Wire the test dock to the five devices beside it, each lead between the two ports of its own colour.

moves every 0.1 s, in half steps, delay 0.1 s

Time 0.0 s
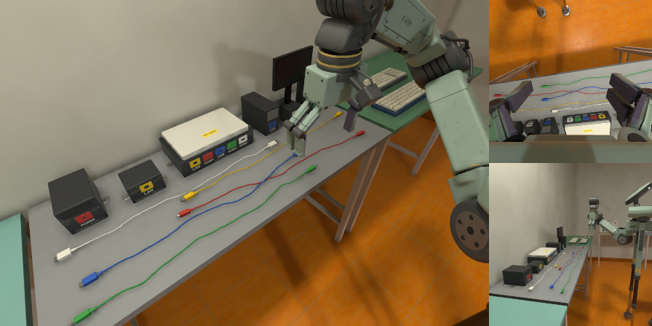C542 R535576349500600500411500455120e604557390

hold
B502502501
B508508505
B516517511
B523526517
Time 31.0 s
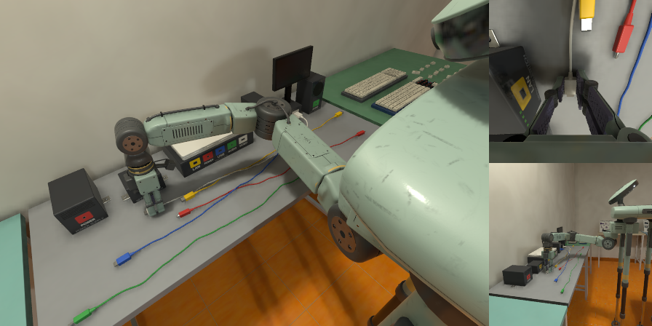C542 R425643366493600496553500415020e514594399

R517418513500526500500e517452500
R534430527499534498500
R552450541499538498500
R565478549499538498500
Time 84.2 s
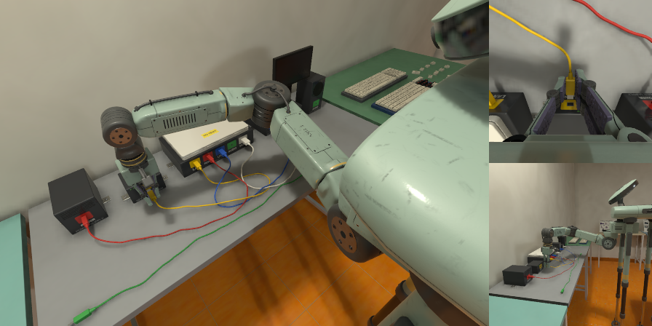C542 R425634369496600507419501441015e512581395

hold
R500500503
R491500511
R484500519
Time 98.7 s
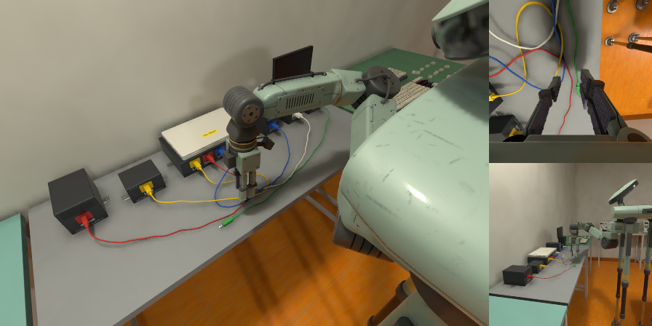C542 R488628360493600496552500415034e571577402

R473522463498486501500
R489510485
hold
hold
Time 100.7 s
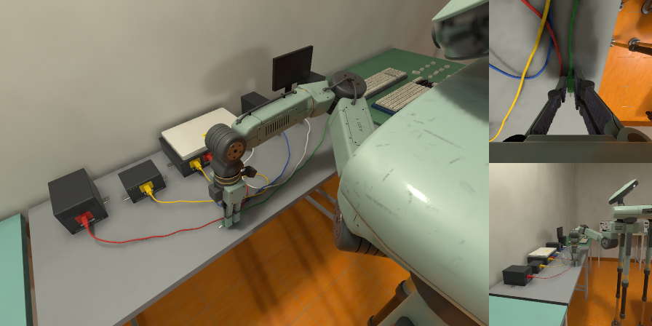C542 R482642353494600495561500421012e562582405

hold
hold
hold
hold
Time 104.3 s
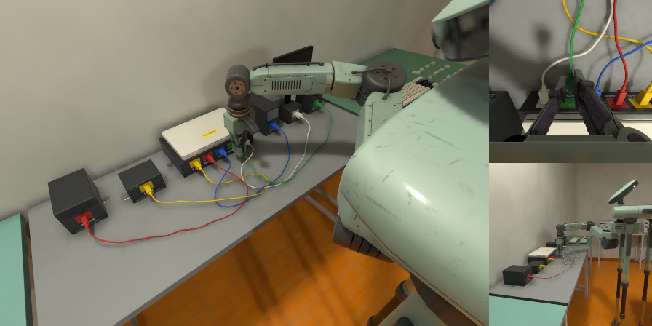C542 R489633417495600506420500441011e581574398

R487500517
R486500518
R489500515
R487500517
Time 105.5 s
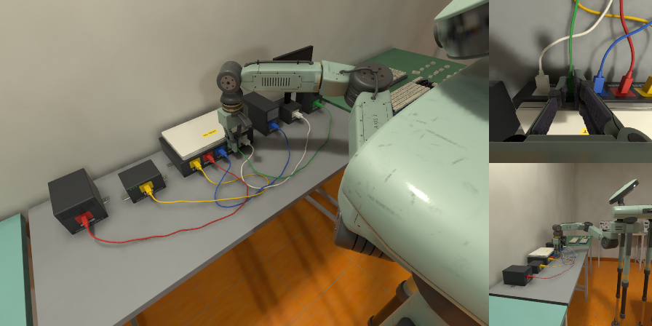C542 R485633423496600506420500441011e575575400

hold
hold
R500498497500500500510
hold
hold
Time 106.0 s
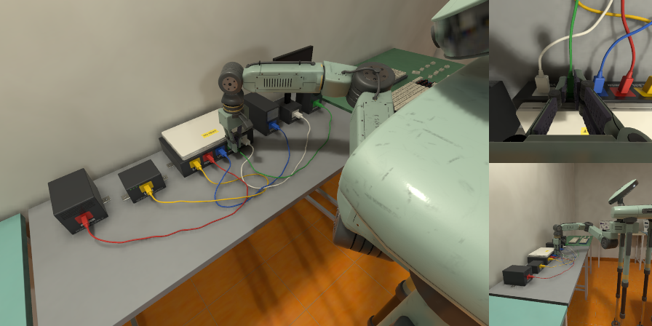C542 R485633422496600506420500441012e576575400

hold
R503498498
R511478485
R522456469500500500540
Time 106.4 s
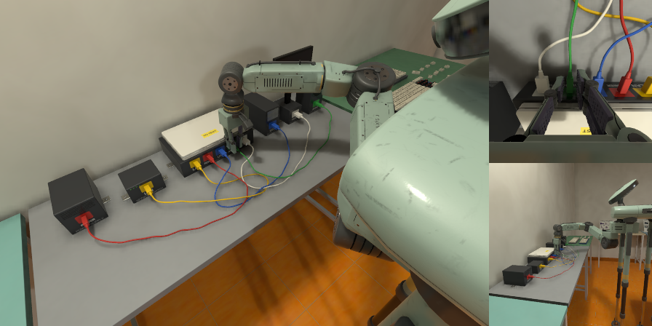C542 R485633422495600506420500440021e576575400

R534444455500500500540e539486482
R541442443500500500540e543498484
R546446437500500500540
R548448433499500498540
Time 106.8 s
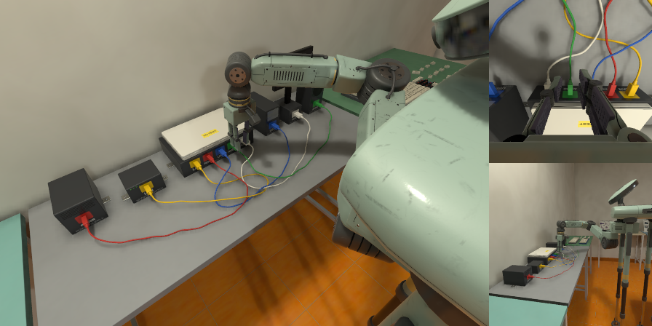C542 R491622414495600507420500440034e583573397

R551452434499500498538
R549454435e545480467
R544460441e541480468
R535468453
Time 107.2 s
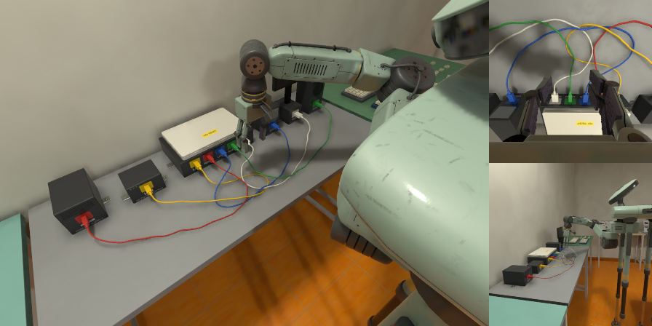C542 R503611398495600508420500440073e595568389

R520482473
R507494490
hold
hold
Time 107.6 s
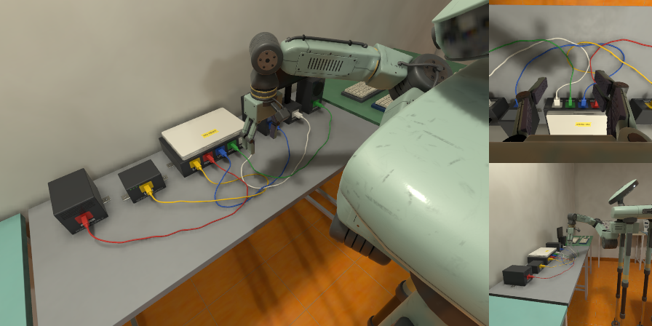C542 R506608393495600507420500440080e597567388

hold
hold
hold
hold
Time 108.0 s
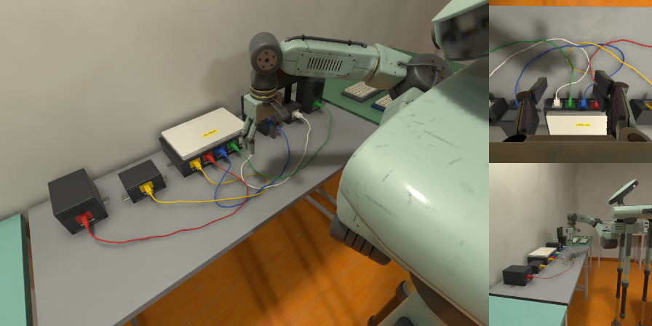C542 R506608393496600507420500440080e597567388

hold
hold
hold
hold
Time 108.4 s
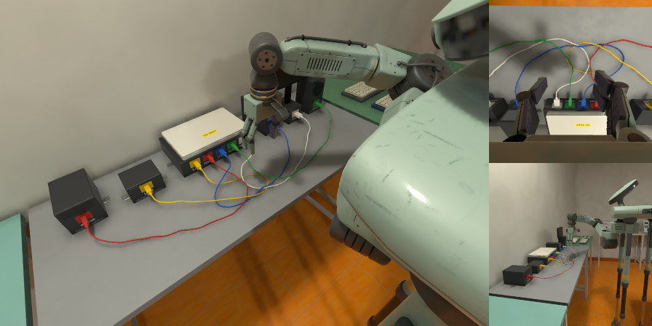C542 R506608393496600507420500440080e597567388

done
